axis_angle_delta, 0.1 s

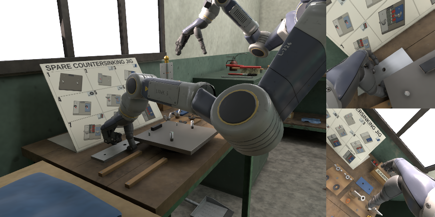R 516 -266 282, 0 0 -100, 100 0 0, 96, tips 15 -12 123, 21 106 124, 4 106 125, -13 107 122, -28 104 102. L 624 148 -1, 0 0 -100, -98 22 0, 32, tips 16 -15 109, 17 -79 110, 6 -44 68, -10 -40 61, -21 -39 55. Base. Camera 241 707 296, 38 -89 -25, -92 -38 -4

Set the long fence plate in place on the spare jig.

right position: 0.1 0.0 0.0
left position: -0.1 0.0 0.2; rotation: 0.17 0.54 -0.82 0.2; gripper: 1.7; thumb: 0.3 -2.7 -0.6; index: 0.3 2.6 -1.0; middle: 0.0 0.0 -0.3; ring: 0.0 -0.1 -0.3; little: 0.0 -0.1 -0.2
base: 0.0 0.0 0.0
